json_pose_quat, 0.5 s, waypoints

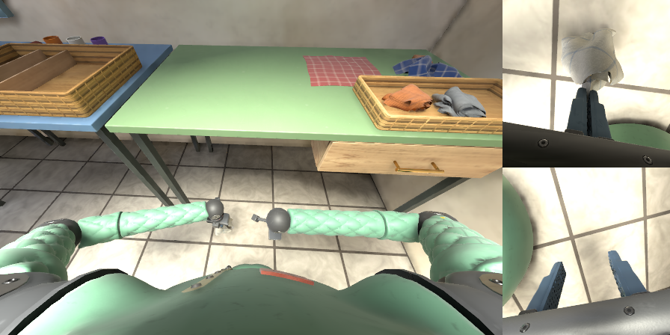R 384 -98 322, 17 0 -98, 98 -5 17, 56. L 445 168 196, 0 0 -100, -14 -99 0, 2. Base. Head 0 52. Camera 132 0 1118, 61 0 -79, 0 -100 0
{"right": {"position": [0.384, -0.098, 0.322], "rotation": [0.062, 0.720, 0.688, 0.061], "gripper": 0.056}, "left": {"position": [0.445, 0.168, 0.196], "rotation": [0.000, -0.997, 0.072, 0.000], "gripper": 0.002}, "base": [0.000, 0.000, 0.000], "head": [0.001, 0.908]}

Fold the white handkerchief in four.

{"left": {"position": [0.411, 0.164, 0.271], "rotation": [0.000, -0.997, 0.073, 0.001], "gripper": 0.000}, "base": [-0.001, 0.000, 0.000], "head": [0.003, 0.908]}
